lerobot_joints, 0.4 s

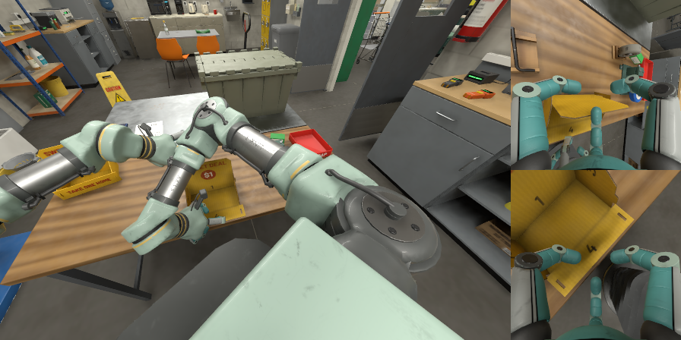R joints 90 9 -118 118 -144 127 83, 377 -141 869, 14 -57 -81, -93 19 -30, 47, tips 0 -32 132, 27 15 133, -27 16 133. L joints 88 6 -89 82 -109 52 -9, 553 -199 1013, 20 -68 -70, 21 -67 71, 47, tips 0 31 133, 27 -16 133, -28 -15 133. Torso joints 371. Base. Head -45 47. Camera 83 -55 1406, 48 -48 -73, -70 -71 0
{"right_j1.pos": 90.1, "right_j2.pos": 9.4, "right_j3.pos": -117.7, "right_j4.pos": 118.3, "right_j5.pos": -144.4, "right_j6.pos": 127.1, "right_j7.pos": 83.0, "right_grip.pos": 33, "right_thumb_x.pos": 0.0, "right_thumb_y.pos": -31.6, "right_thumb_z.pos": 132.3, "right_index_x.pos": 27.2, "right_index_y.pos": 15.5, "right_index_z.pos": 132.8, "right_middle_x.pos": -27.3, "right_middle_y.pos": 15.9, "right_middle_z.pos": 132.8, "left_j1.pos": 88.0, "left_j2.pos": 5.8, "left_j3.pos": -89.4, "left_j4.pos": 82.3, "left_j5.pos": -109.3, "left_j6.pos": 52.5, "left_j7.pos": -8.9, "left_grip.pos": 33, "left_thumb_x.pos": 0.0, "left_thumb_y.pos": 31.2, "left_thumb_z.pos": 132.8, "left_index_x.pos": 27.1, "left_index_y.pos": -15.7, "left_index_z.pos": 132.7, "left_middle_x.pos": -27.8, "left_middle_y.pos": -15.3, "left_middle_z.pos": 132.9, "t1.pos": 371.4, "forward.pos": 0.0, "left.pos": 0.0, "turn_left.pos": 0.0, "pan.pos": -44.6, "tilt.pos": 47.0}

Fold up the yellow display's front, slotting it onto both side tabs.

{"right_j1.pos": 88.6, "right_j2.pos": 10.1, "right_j3.pos": -119.2, "right_j4.pos": 118.1, "right_j5.pos": -146.0, "right_j6.pos": 125.7, "right_j7.pos": 83.3, "right_grip.pos": 33, "right_thumb_x.pos": 0.0, "right_thumb_y.pos": -31.0, "right_thumb_z.pos": 132.3, "right_index_x.pos": 27.0, "right_index_y.pos": 15.3, "right_index_z.pos": 132.6, "right_middle_x.pos": -27.4, "right_middle_y.pos": 15.9, "right_middle_z.pos": 132.8, "left_j1.pos": 87.5, "left_j2.pos": 5.7, "left_j3.pos": -89.9, "left_j4.pos": 82.5, "left_j5.pos": -110.4, "left_j6.pos": 51.9, "left_j7.pos": -8.2, "left_grip.pos": 38, "left_thumb_x.pos": 0.0, "left_thumb_y.pos": 30.9, "left_thumb_z.pos": 132.5, "left_index_x.pos": 27.3, "left_index_y.pos": -15.7, "left_index_z.pos": 132.6, "left_middle_x.pos": -31.8, "left_middle_y.pos": -26.3, "left_middle_z.pos": 135.9, "t1.pos": 371.3, "forward.pos": 0.0, "left.pos": 0.0, "turn_left.pos": 0.0, "pan.pos": -44.6, "tilt.pos": 46.9}
